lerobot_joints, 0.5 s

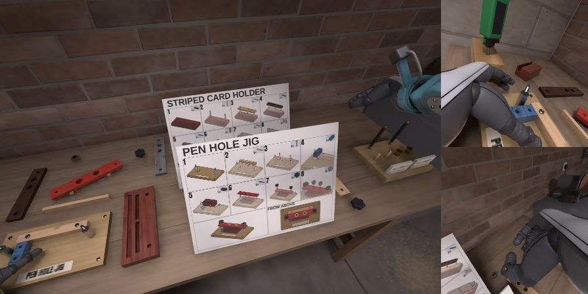R joints 51 63 -32 117 40 -75 105, 561 -331 1174, 54 45 -71, 64 -77 0, 7, tips 17 31 107, 18 63 108, 6 43 74. L joints -40 8 23 126 -38 -45 140, 272 509 919, 84 20 -51, 23 -97 0, 96, tips 15 12 123, 21 -105 124, 4 -104 125. Torso joints 382. Base. Head 0 45. Camera 126 0 1442, 71 0 -70, 0 -100 0
{"right_j1.pos": 50.7, "right_j2.pos": 62.6, "right_j3.pos": -32.3, "right_j4.pos": 117.3, "right_j5.pos": 39.8, "right_j6.pos": -74.9, "right_j7.pos": 105.4, "right_grip.pos": 8, "right_thumb_x.pos": 17.4, "right_thumb_y.pos": 30.8, "right_thumb_z.pos": 106.8, "right_index_x.pos": 17.7, "right_index_y.pos": 62.9, "right_index_z.pos": 107.8, "right_middle_x.pos": 6.4, "right_middle_y.pos": 43.4, "right_middle_z.pos": 73.8, "left_j1.pos": -39.8, "left_j2.pos": 8.1, "left_j3.pos": 22.7, "left_j4.pos": 126.1, "left_j5.pos": -38.3, "left_j6.pos": -44.7, "left_j7.pos": 140.2, "left_grip.pos": 100, "left_thumb_x.pos": 15.3, "left_thumb_y.pos": 11.5, "left_thumb_z.pos": 123.2, "left_index_x.pos": 21.1, "left_index_y.pos": -105.5, "left_index_z.pos": 123.9, "left_middle_x.pos": 3.7, "left_middle_y.pos": -104.4, "left_middle_z.pos": 125.4, "t1.pos": 382.3, "forward.pos": 0.0, "left.pos": 0.0, "turn_left.pos": 0.0, "pan.pos": 0.1, "tilt.pos": 44.8}

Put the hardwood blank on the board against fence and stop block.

{"right_j1.pos": 50.8, "right_j2.pos": 62.5, "right_j3.pos": -32.3, "right_j4.pos": 117.3, "right_j5.pos": 39.9, "right_j6.pos": -75.0, "right_j7.pos": 105.4, "right_grip.pos": 8, "right_thumb_x.pos": 17.3, "right_thumb_y.pos": 30.5, "right_thumb_z.pos": 106.7, "right_index_x.pos": 18.1, "right_index_y.pos": 62.7, "right_index_z.pos": 108.3, "right_middle_x.pos": 6.4, "right_middle_y.pos": 43.6, "right_middle_z.pos": 74.1, "left_j1.pos": -35.4, "left_j2.pos": 16.1, "left_j3.pos": 23.1, "left_j4.pos": 129.9, "left_j5.pos": -27.5, "left_j6.pos": -62.9, "left_j7.pos": 132.5, "left_grip.pos": 86, "left_thumb_x.pos": 15.2, "left_thumb_y.pos": 3.3, "left_thumb_z.pos": 124.6, "left_index_x.pos": 21.1, "left_index_y.pos": -94.5, "left_index_z.pos": 125.5, "left_middle_x.pos": 3.8, "left_middle_y.pos": -94.7, "left_middle_z.pos": 125.4, "t1.pos": 382.0, "forward.pos": 0.0, "left.pos": -0.1, "turn_left.pos": 0.0, "pan.pos": 0.1, "tilt.pos": 44.7}
